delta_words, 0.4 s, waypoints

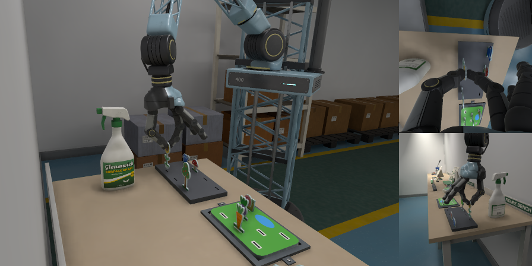R -87 284 880, 10 99 5, 87 -11 48, 0, tips 0 -11 175, 30 114 165, 0 9 177, -30 115 165. Camera 396, 1 27 96, 100 -5 0

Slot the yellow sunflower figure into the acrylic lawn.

R right 31 up 66 near 47 tipaway 0t500523488i500487508m500464478r500487509
